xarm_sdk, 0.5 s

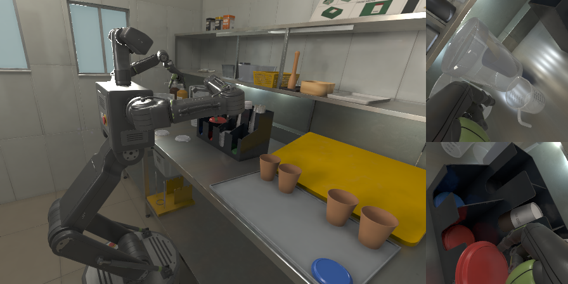R 511 -13 194, 11 -14 -98, 77 64 0, 51, tips 15 2 124, 15 92 126, 6 45 67, -10 42 59, -22 41 53. L 487 451 297, 3 17 -99, -100 9 -1, 69, tips 15 12 123, 15 -101 125, 6 -43 74, -9 -41 66, -21 -39 59. Base. Camera -211 -995 512, 54 76 -36, 83 -56 6
right.set_servo_cartesian([511.1, -13.2, 194.0, -179.8, 10.2, 130.1])
right.set_gripper_position(455)
right.move_thumb(14.7, 1.9, 124.4)
right.move_index(15.4, 92.1, 125.7)
right.move_middle(6.2, 44.5, 66.6)
right.move_ring(-10.1, 41.6, 59.1)
right.move_little(-21.6, 40.6, 53.4)
left.set_servo_cartesian([487.3, 451.4, 297.0, -179.4, 9.8, -95.1])
left.set_gripper_position(610)
left.move_thumb(15.2, 11.8, 123.1)
left.move_index(15.1, -100.8, 125.2)
left.move_middle(6.0, -43.4, 73.9)
left.move_ring(-9.4, -40.6, 65.7)
left.move_little(-21.3, -38.9, 59.2)
base.move(0.0, 0.0, 0.0)

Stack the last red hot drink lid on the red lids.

right.set_servo_cartesian([561.0, 68.1, 199.0, -180.1, 10.4, 132.1])
right.set_gripper_position(323)
right.move_thumb(14.6, 7.8, 124.7)
right.move_index(15.1, 86.6, 126.4)
right.move_middle(6.2, 44.6, 66.5)
right.move_ring(-10.3, 41.9, 59.1)
right.move_little(-21.1, 40.6, 53.3)
left.set_servo_cartesian([487.2, 451.8, 296.5, -179.4, 9.8, -95.1])
left.set_gripper_position(611)
left.move_thumb(15.1, 12.0, 123.5)
left.move_index(15.0, -105.0, 123.5)
left.move_middle(6.0, -43.7, 73.7)
left.move_ring(-9.5, -39.8, 65.2)
left.move_little(-20.7, -39.1, 58.7)
base.move(0.0, 0.1, 0.0)
